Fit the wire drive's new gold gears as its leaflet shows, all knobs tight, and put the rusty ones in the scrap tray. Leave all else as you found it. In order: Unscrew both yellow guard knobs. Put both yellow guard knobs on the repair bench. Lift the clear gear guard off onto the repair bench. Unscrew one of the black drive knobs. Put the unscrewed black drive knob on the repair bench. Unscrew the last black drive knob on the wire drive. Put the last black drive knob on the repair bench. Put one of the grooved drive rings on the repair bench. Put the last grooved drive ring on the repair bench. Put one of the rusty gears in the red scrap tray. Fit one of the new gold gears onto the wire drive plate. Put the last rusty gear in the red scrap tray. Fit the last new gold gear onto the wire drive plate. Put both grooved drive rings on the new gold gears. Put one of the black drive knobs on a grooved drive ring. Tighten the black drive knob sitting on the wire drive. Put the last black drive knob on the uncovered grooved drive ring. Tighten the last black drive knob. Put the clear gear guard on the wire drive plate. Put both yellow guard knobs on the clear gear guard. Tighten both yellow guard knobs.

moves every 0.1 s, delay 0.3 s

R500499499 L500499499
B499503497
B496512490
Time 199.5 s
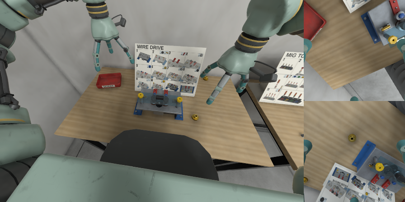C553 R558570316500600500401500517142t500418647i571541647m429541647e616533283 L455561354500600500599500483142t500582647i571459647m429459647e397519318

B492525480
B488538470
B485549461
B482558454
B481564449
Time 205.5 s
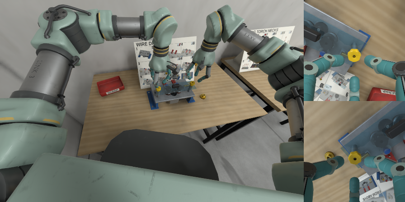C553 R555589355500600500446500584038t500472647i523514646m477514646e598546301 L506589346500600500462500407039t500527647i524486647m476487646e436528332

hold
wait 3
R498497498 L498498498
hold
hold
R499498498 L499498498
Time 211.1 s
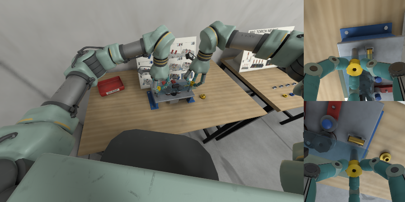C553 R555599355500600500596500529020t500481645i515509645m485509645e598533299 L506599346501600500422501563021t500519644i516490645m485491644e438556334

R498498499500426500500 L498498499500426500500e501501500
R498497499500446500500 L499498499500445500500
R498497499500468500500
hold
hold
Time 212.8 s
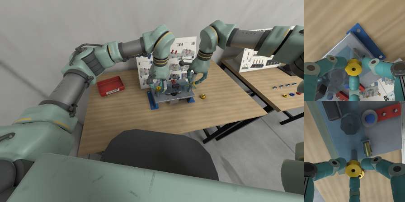C553 R555599355500600500579500561030t500476645i520512645m481511645e597531299 L506599346500600500405500531034t500526645i522487645m479488645e437551334

R500499499500574499500t500497501m496502501 L500499499500574500500
R500499499500574499500m497502501 L500499499500574500500e501486499
R499499499500574499500i502501501 L499499499500574500500
R499499499500574500500 L499499499500574500500
R499499498500574500500t500499500 L499498499500574500500
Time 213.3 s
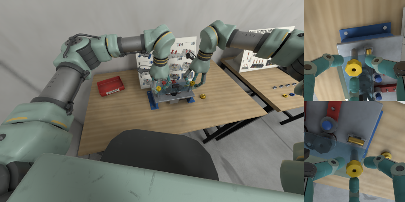C553 R555599355500600500597500476038t500473646i523514646m477513646e598533299 L506599346500600500465500594042t500529646i525486646m475485646e436543334

R499498499500574500500 L499498498500574500500
R499499498500574500500 L500498498500574500500
R499499499500574500500e499515503 L500499498500574500500
R500499499500574500500 L500499499500574500500
R500499499500574500500 L499499499500574500500
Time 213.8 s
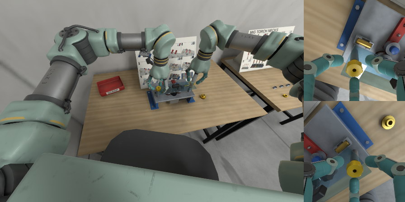C553 R555599355500600500533500405041t500472646i525514647m476514646e598537299 L506599346499600500560501580042t500529647i525486646m475485646e437537333

R500498499500574499500 L499498499499574500500
R499498498500574499500 L499498499499574500500
R499498499500574500500 L499498499500574500500e502494499
R499499499500574500500 L499499499500574499500
R499499499500575500500 L499499499500574500500
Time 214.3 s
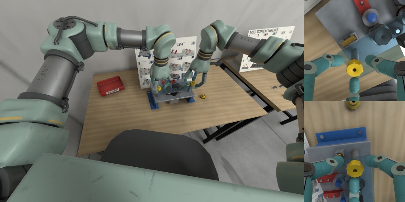C553 R555599355500600500438500421041t500472646i525514647m476514646e599542300 L506599346499600500600501493042t500529647i525486646m475485646e437531333

R499499499500575500500 L499499499500574500500
R499499499500574500500 L499498499500574500500
R500499498500574500500e497519503 L499499499500574500500
R500499498500562500500 L499499499500562500500
R499499498500541500500 L499499499500541500500
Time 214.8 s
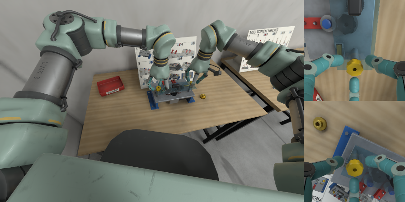C553 R555599355500600500401500510041t500472646i525514647m476514646e599547300 L506599346499600501548501412042t500529647i525486646m475485646e438528332

hold
R499498499
hold
hold
Rt500504500i496498500m503498500 Lt500496500i497502500m503502500
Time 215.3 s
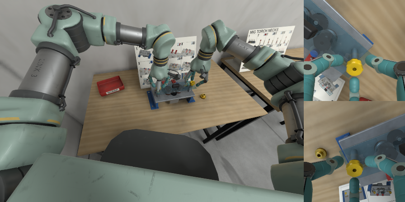C553 R555598355500600500427500569041t500472646i525514647m476514646e599551300 L506598346500600501485501401042t500529647i525486646m475485646e438526331

Rt500511500i490494500m510494500 Lt500488500i490506500m510505500
R499499499500500499500t500505499i493496498m507496498 Lm510505500
Rt500501500i498499500m502499500 L500499499499500500500t500498499i497502499m503502499
Rt500501500i498499500m502499500 Lt500492496i489506495m511507495
R499498499t500509497i490494496m510494496 Lt500483491i479512487m520512488
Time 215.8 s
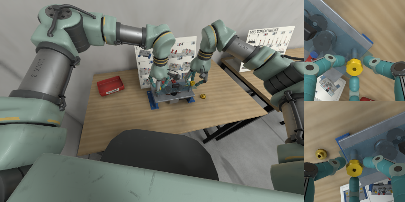C553 R555598355500600500428500569026t500478646i518510646m482510646e599551300 L506598346500600500485500401025t500520647i518490647m482489646e438526331

Rt500516494i481489490m519489491
R499498499500496500500t500517492i479488487m520489488 L499498499500496500500t500485493i482510490m517509490
R499498499500477500500 L499498499501477500500
R499498499500454500500m519489488 L499498499501454500500
R499497499500435500500t500516492i480488488 L499498499501435500500
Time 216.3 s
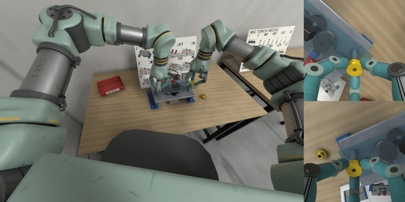C553 R555599355500600500426500568021t500480646i516510646m485509646e598551301 L506599346500600499486499401021t500519646i516491645m484491645e438527331

R500497499500426500500i480487488 L499498499500426499500
R500497499500423500500t500518491i479486486m521489487 L499498499500423499500t500485492i481510488m518510489
R500497499500423501500t500520490i477484484m524487485 L499498499500423500500t500483491i478512486m521512487
R500497499500423501500t500521489i474483482m526486483 L500498499500422500500t500480490i475513484m523513485e500512503
R500497499500423501500 L500498499500422500500t500480489i474513483m525514484
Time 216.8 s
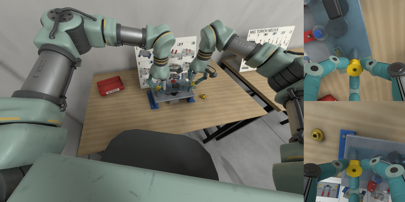C553 R555599355500600500400500498021t500481646i516510646m484509645e599546300 L506599346500600500558500419021t500519646i517491645m484491645e437529332

R500497499501422500500i475482482 L499498500501422500500
R499497499501422500500 L499498500501422500500m525514483
R500497499501422500500 L499497500500422500500e501515503
R500497500500423500500 L499497500500422500500
R500497500500423500500 L499498500500422500500
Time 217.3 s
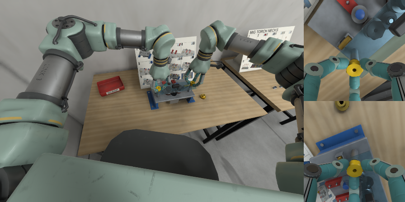C553 R555599355500600500461500408021t500481645i515511646m484508645e599540300 L506599346500600500598500520021t500518645i516491645m484491645e437533333

R500497500500423500500 L499498499500423500500
R500497500501422500500i476480482m527487482 L499497499500423500500
R499497500501422500500e496493501 L499497499500423500500
R499497500501422500500 L499497499500422500500
R499497500500422500500 L499497499500422500500
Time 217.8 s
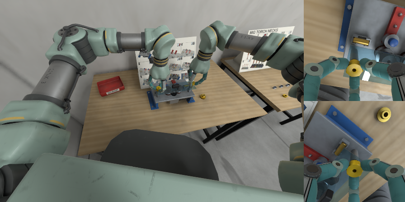C553 R555599355500600500551500414021t500481646i515511646m484508646e598536299 L506599346500600500542500591021t500518645i516491645m484491645e436539334

R499497500500422500500 L499498499500422500500e504521502
R499497500500422500500 L499497499500422500500
R499497500501422500500 L499498499500422500500
R499497500501422500500i477480482m527488482 L499497499500422500500
R499497500501422500500 L499497499500423500500
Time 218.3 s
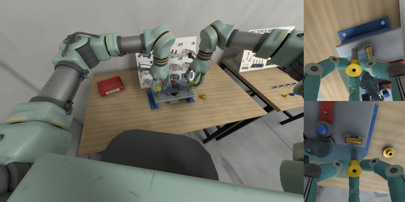C553 R555599355500600499600500501020t500481646i515510646m484509646e597532299 L506599346500600500442500581021t500518645i516491645m484491645e436546334

R499497500500422500500 L500497499500423500500
R499497500500422500500 L500497499500423500500
R498497499500426500500 L499497499500426500500
R498497499500446500500i475484482m524485483 L499498499500445500500
R498497499500468500500
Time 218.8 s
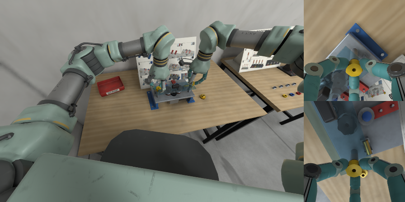C553 R555599355500600500549500587020t500481646i517507646m486510645e597529299 L506599346500600500400500491021t500518645i516491645m484491645e437554334

Rt500522488i474485482 Lt500483491i476512485m523511486
Lt500485493i479510487m520510488
Lt500484492i477511486m522511487
Ri474485482m524484483 Lt500482491i475512484m524513485
Rt500511495i486492493m513491493 Lt500490495i486507493m513507493
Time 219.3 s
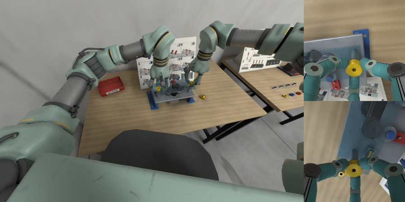C553 R555599355500600499502501600020t500481646i517508646m486510645e596528299 L506599346500600500416500446021t500518645i516491645m484490645e438557334

Rt500501500i500499500m501500500 Lt500500499i499500500m501500500
R499497499501513500500t500499500i501501500m499501500 L499498499500512500500t500501500i501499500m499499500
R499498499500535500500t500498500i502501500m498502500 L499498499500534500500t500502500i502499500m498499500
R499498499500557500500t500497499i503502499m498502499 L499498499500556500500t500503500i503498500m497498500
R499499499500571500500t500495500i505504500m495502500e500512503 L499498499500570500500t500505500i504498500m496497500e498484502
R500499498500576500500t500494500m493502500 L499499499500576500500t500506501i504497501m495497501
R500500498500577500500t500497501i503503501 L499499499500577500500
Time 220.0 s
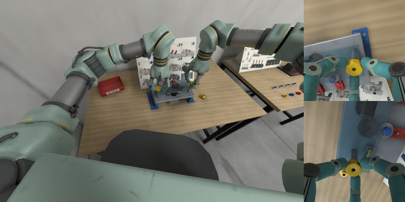C553 R555599355500600500538500592028t500477646i519509646m483513646e596528299 L506599346500600500402500479028t500522646i519489646m481489645e438555334

R500499498500577500500i502502500 L500498499500578500500i502499501
R499498499500577500500i501502500 L500498499500577500500
R499499498500578500500i501501500m499500501 L500499499500577500500
R499499499500578500500 L499499499500577500500i501499500
R499499498500578500500 L499499499500578500500m499500500
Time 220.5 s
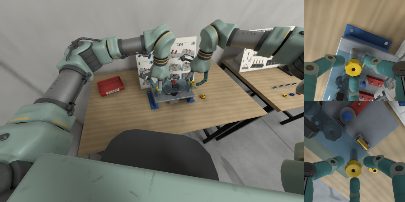C553 R555598355500600500597500524038t500473647i523513646m476514646e597532299 L506599346500600500425500566038t500527647i523487647m477486646e437547334

R499499499500578500500 L499498498500578500500
R499499498500577500500 L499498498500578500500e501489499
R500499499500577500500 L499499498500577500500
R500498499500577500500 L499499499500577500500
R500498499500578500500 L499499499500577500500
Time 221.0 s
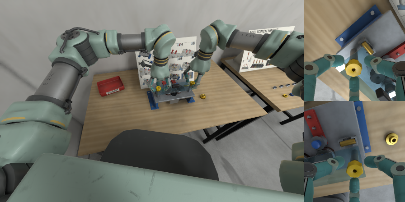C553 R555599355499600500562500421039t500473647i524513646m476514647e598535299 L506599346500600500530500595039t500527647i524486647m476486646e436539334

R499499499499578500500 L499498499500578500500
R499498499500578500500 L499498499500578500500
R499499499500578500500e498515503 L499499499500578500500
R499499498500578500500 L500499499500577500500
R499499498500578500500 L500499499499577500500
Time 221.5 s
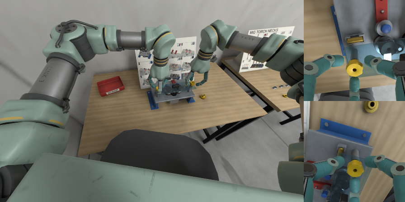C553 R555599355500600500473500404039t500473647i524513646m476514647e599539299 L506599346500600500595500532039t500527647i524486647m476486646e436534333

R499499499499577500500 L500498499500577500500
R500498499500577500500 L499498499500578500500
R499499499499577500500 L499498499500578500500
R499498499500578500500e496519504 L499499499500578500500
R499499499500578500500 L499499499500578500500
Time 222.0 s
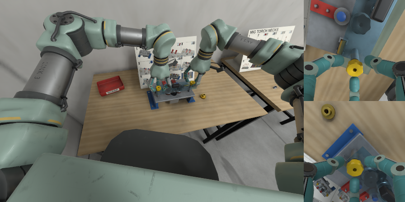C553 R555598355500600500403500476039t500473647i524513646m476514647e599543300 L506598346500600500575500434039t500527647i524486647m476486646e437529332

R499499499500565500500 L499499499500565500500
R500499498500543500500 L499499499500543500500
R499499498
hold
hold
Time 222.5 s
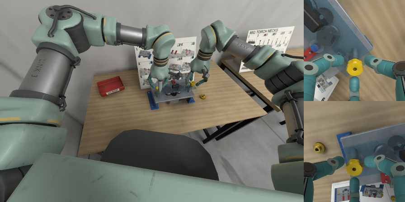C553 R555599355500600500423500564039t500473647i524513646m476514647e598551300 L506599346500600500490500400039t500527647i524486647m476486646e438526331

hold
Rt500505500i497499501m504497500 Lt500496500i496503500m503502500
R500499499500499499500t500506500i491495501m510494500 Lt500490500i495503500m509505500
Rt500506500i491495500m505497500 L499499498t500495500
R500499499500500499500t500506500i494497500m505497500 Lt500495500i495503500m504502500
Rt500504499i496498498m504498498 Lt500501500i495503500m503502500
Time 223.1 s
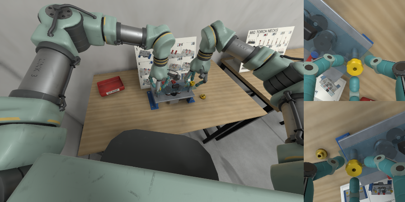C553 R555599355500600500428500569036t500475647i523513647m477513647e598551300 L506599346500600500484500401036t500525647i523487647m477487646e438526331

R499499499500497500500t500510496i488493493m512493494 L499499499500496500500t500494498i494503497m505503497
R499499499500477500500t500513493i483489489m517490490 L499499499500477500500t500488495i487507493m513508493
R499498499500454500500t500514493i482489489 L499499499499454500500t500482492i481511488m520512488e500509502
R499498499500435500500m516491491 L499498499500435500500m519512488
R499497499500426500500t500515493i482487489m518491490 L499498499500426500500t500484492
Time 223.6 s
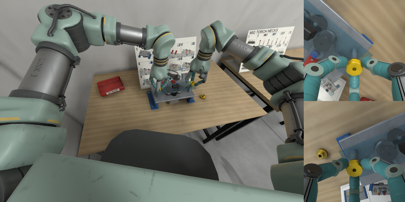C553 R555599355501600500424500565022t500481647i516510646m484509646e598550301 L506599346500600500489500401023t500520647i517490646m484490646e438526331

R500497499500423500500t500516492i480486487m520490488 L500498499501423500500t500483491i480512488m519512488
R500497499500423500500t500519490i477484485m523489486 L500498499501423500500t500481490i478513486m522514486
R500497499500423500500t500521488i475483482m525487483 L500498500501422500500t500479488i475515483m524515483e499514503
R500497499500423500500t500521488i474482481m527486482 L499498500500422500500t500478488i474516482m526516482
R500497499500422500500 L499498500500422500500
